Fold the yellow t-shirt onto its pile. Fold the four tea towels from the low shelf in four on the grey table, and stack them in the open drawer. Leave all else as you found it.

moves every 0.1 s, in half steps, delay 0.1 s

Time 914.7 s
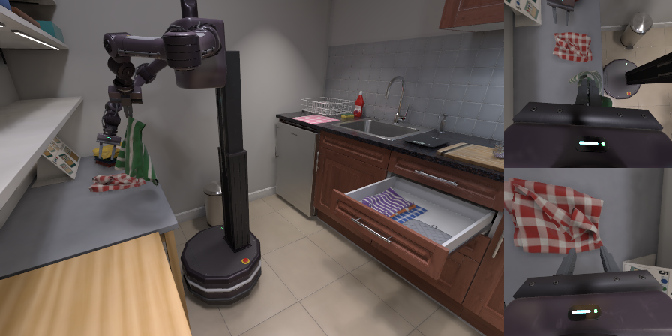C523 R299616559483590460417466457046e343510640 L372548502474586543592509538002e454491433

hold
R502498500
hold
R504496501
R504496499498500500500 L504498499500504502500
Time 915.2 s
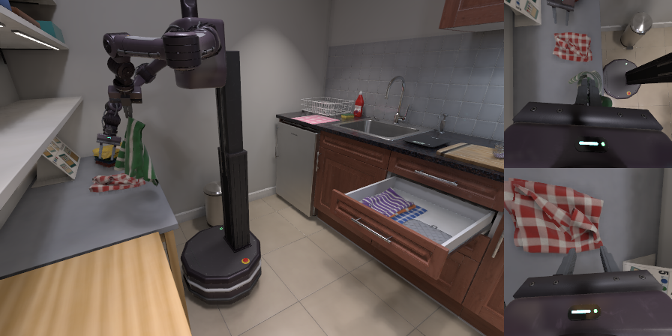C523 R299616559484590460417466457046e343510640 L372548502474586543592509538002e454491433

R507496498497498497500 L503498497498506501500
R509494498497498497500 L503498497498506501500
R509492496497498497500 L503500497497506503500
R512492495495498497503 L503500495497508503500
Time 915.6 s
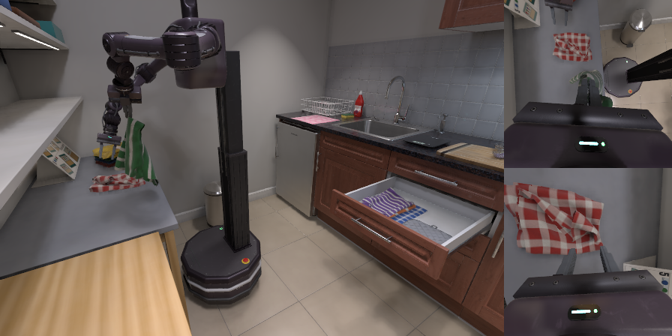C523 R300615558486590458416466457046e344510641 L372548501474586543593511534002e453491433

R512490493495498495500 L505500495497510503500
R515488491495498495500 L506498493495510505500
R515486489493498494500 L504500491495512505500
R517488492493498494500 L504500491495514505500
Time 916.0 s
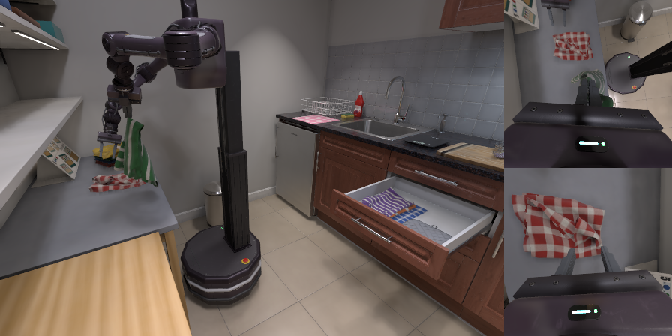C523 R303613557490588455416468456049e344509641 L372548500475587542595515526002e454491433

R517488490491498494500 L504500491494514507500
R519486488492496492503 L502500490494516507500
R522484487490496491500 L502500490492518506500
R520482485490496491500 L503498488492518508500
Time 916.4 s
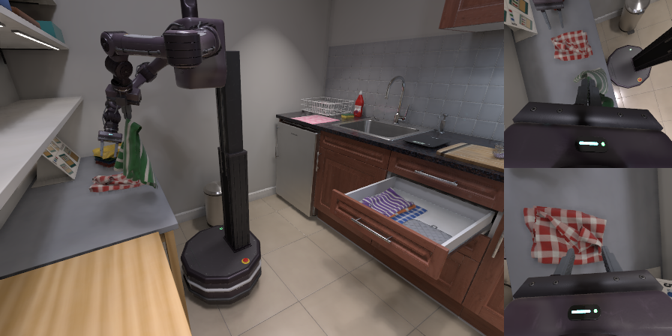C523 R307610554496586449415470456052e344509642 L373549497476588541597520514002e454490433

R522484485490496491500 L505498487492518508500
R525484484490496491503 L505500487492520506500
R527486484490496489500 L505502487492520508500
R525486482488496489500e495498495 L505500489492520508500
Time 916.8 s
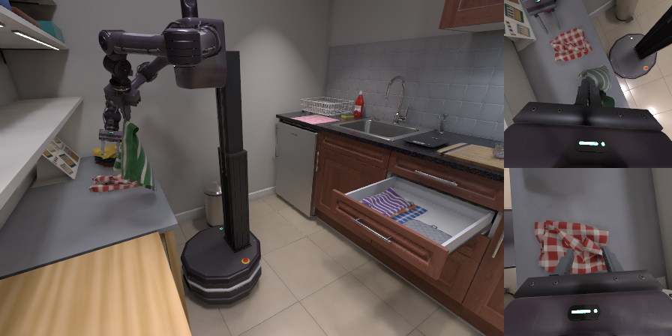C523 R311607551504582442414473456055e345508643 L373549494477589539597526498002e454489433

R525488482488496491500 L505500487492520508500
R525488484488496491504 L503500486492520508500
R527490484490496489500 L503500486492518508500
R527490482490496491500 L503500486492518508500
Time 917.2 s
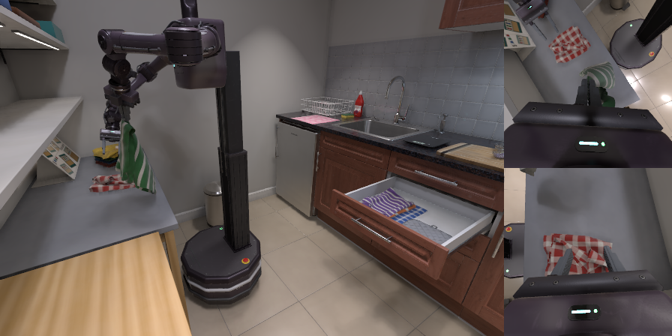C523 R317605547512576436413476456059e345508643 L373549491477590537593531481002e455489433

R526492480488496491500 L505500487492520506500
R525494482488496491500 L505500487492520506500
R525496482490498491500 L503500488492520508500
R525498484494500492500 L503500488494518509500
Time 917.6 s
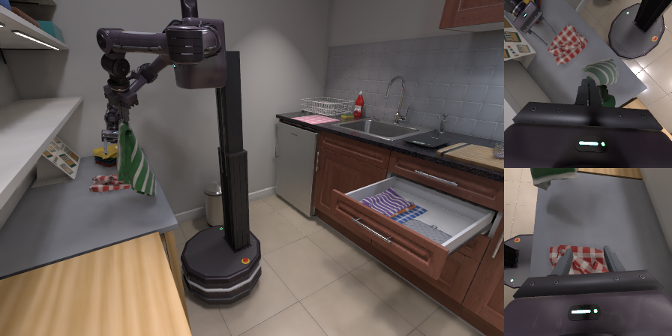C523 R322603543519569430413479455059e345510642 L374550488478591535587534465002e456488433

R515498489497502495500 L503498495497512505500
L504498499
hold
hold
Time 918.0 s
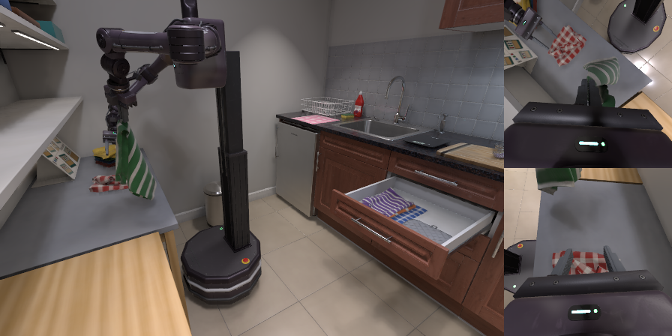C523 R324603541521567429412481456059e345511642 L374549487477591534583536458002e457488433

hold
hold
L502500500
hold
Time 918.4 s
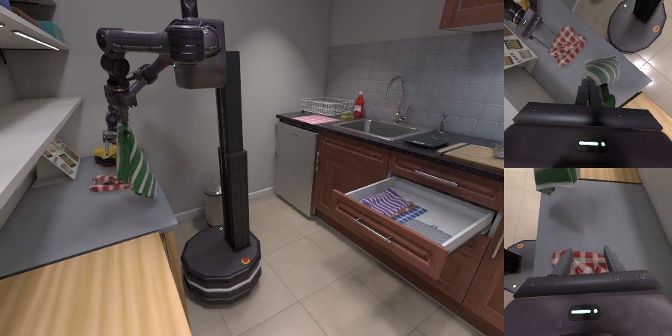C523 R324603541521567429412481456059e345511642 L374550487477591534583536458002e457488433

hold
hold
R512498493495500495500 L503500497495508503500
R523496483492502492500 L502500490492516506500
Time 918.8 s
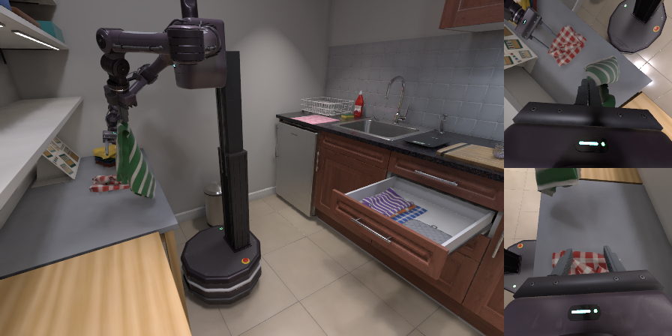C523 R325603540521566428412481456059e345511642 L374550487477591534583536457002e457488433

R526496480494502492500 L503500486492520508500
R526496480494502492500 L505500487492520508500
R528496480492502492500 L503498486492520508500
R528496478492502492500 L503498486492520508500
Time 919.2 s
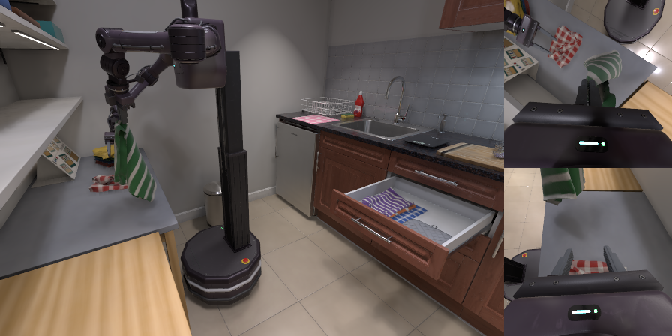C523 R330603536524561424410485459059e346514641 L374550484477592531573537443002e457487433

R526496478492504492500 L503500488492520508500
R528498478492502492500 L503500488492520508500e504490499
R526498478492502492500 L503500486492520508500
R526498478494502490500 L505500489492520508500
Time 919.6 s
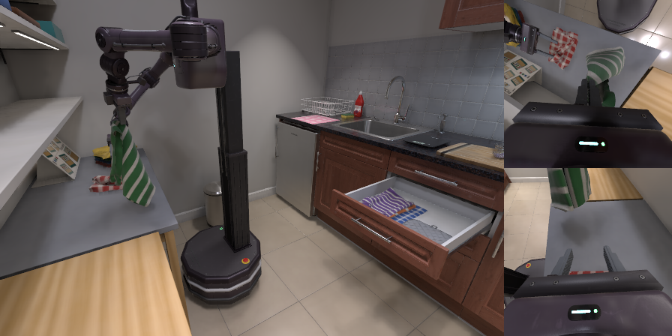C523 R336602531527554420409488461059e348517640 L374550481476593529561538430002e459486433

R526498480494502492500 L505500489492518506500
R526496480494502492500 L503500488492518506500
R526498480494502492500 L502500490494518507500
R521498481493502494500 L502500490494516507500
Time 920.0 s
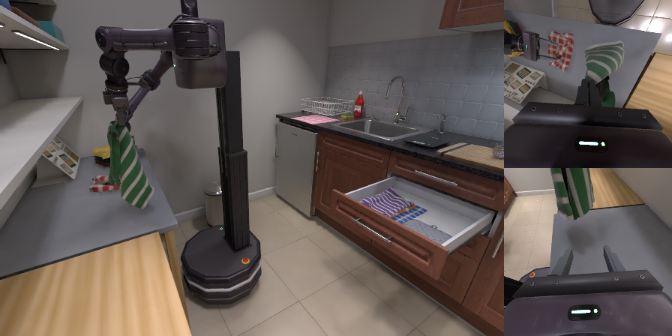C523 R341602526529549418407493463059e349520639 L375551478475593527548536420002e460485433

R521498483493502494500 L502500490494514507500
R520496485493502494500 L504498493494514507500
R518498486495502495500 L504498493495512505500
R517500488497502495500 L501498494495512505500
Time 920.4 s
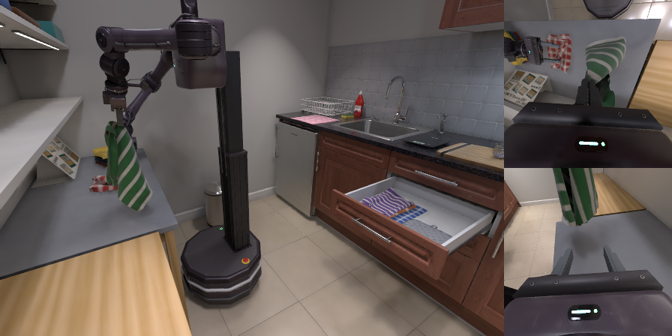C523 R346602522530543415407496465059e350523637 L375551476474593526537535414002e462485433

R516500487497502495500 L501500494495510503500
R516498487497502495500 L503500497495510503500
R513498491497500497500 L503498497497508503500
R512500493497500497500 L503498497497508503500
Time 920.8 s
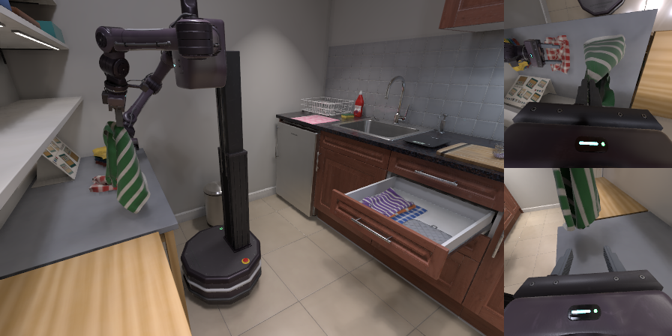C523 R349602519531540414406499466059e352526636 L375551474474593525529532410002e463485433

R510500494497502497500 L502498499497506503500
R510498494 L502500499498504501500
R507498496499500498500 L502500499500504502500
R505498497 L502498500500504502500
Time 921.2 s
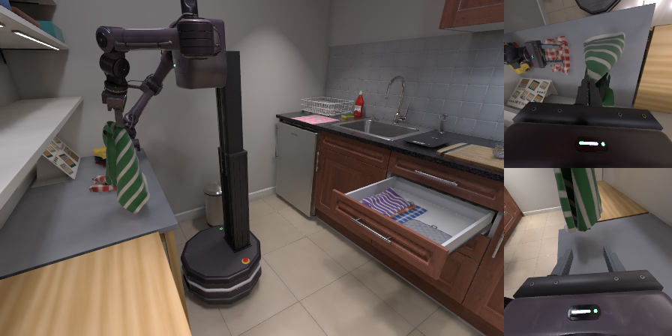C523 R351602517531538413406500467059e353527635 L375551473473593524524531408002e464485433

L502498500
hold
hold
hold
hold
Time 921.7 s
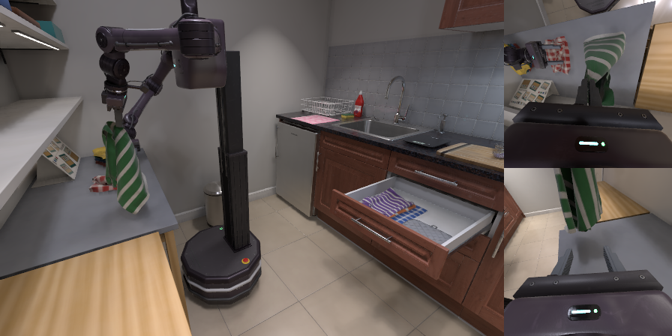C523 R351602517531538413406500467059e353527634 L375551473473593525523531408002e464485433

R501498502
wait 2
R506498500
R511498497500498500500
R514498493
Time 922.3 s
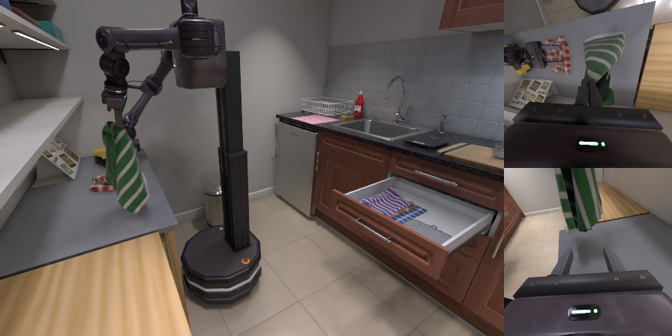C523 R351602517531538413406500466059e353527635 L375551473473593525523531408002e464485433

R519498490500496500497
R527498484500494500500e492502483
R528498480500494502500
R528498480500494500500
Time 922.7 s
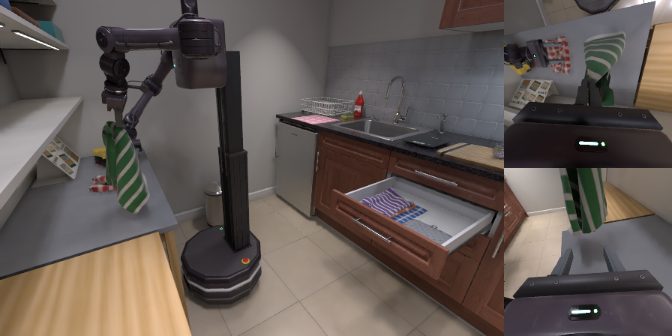C523 R355602514534538414407500463059e352528633 L375551473473593525523531408002e464485433

R530498481500494500494
R528498478500494500500
R526498478500494500497 L501498502
R524498477500494500500
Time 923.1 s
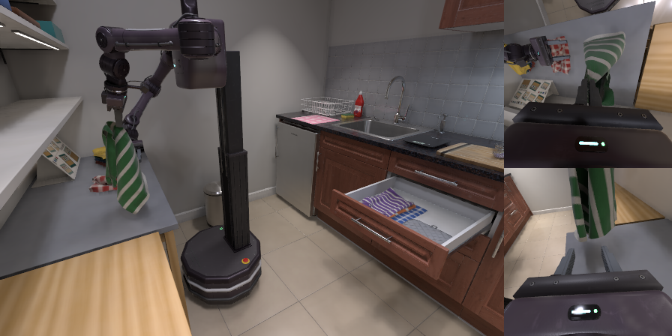C523 R362602509538538415409500459051e352530629 L375551473473593525523531408002e464485433

R524498477500492500500
R522498477
R519500476500496500500
R519504476
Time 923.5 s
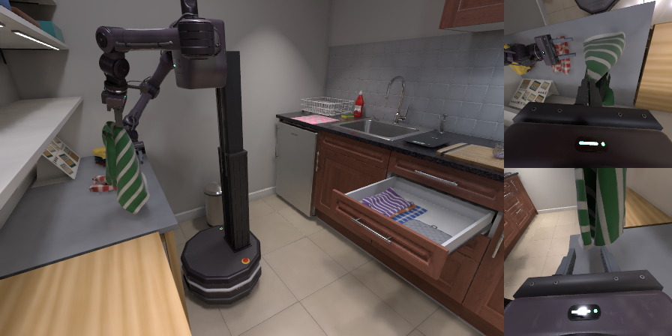C523 R367602503542538417411500455048e351531624 L375551473473593525523531408002e464485433

R517506475
R517508475
R514510477
R513510481
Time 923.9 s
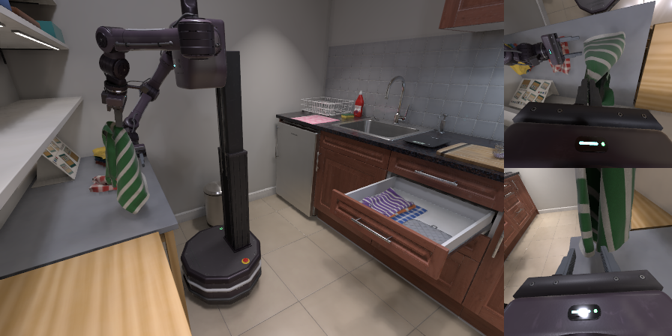C523 R370603497543538418411500454048e352534618 L375551473473593525523531408002e464485433

R511510482
R510508486
R507506489
R506504493
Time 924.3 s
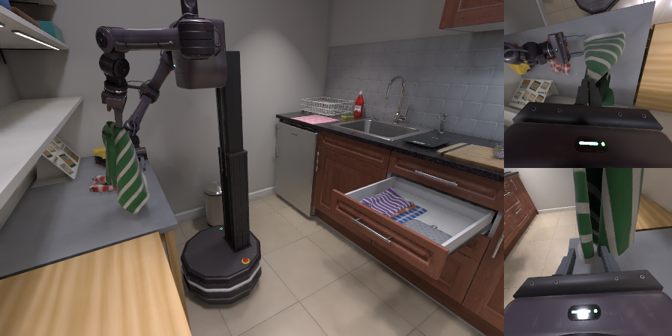C523 R373606493543538418411500454048e354536613 L375551473473593525523531408002e464485433

R503502497
hold
hold
R501498502
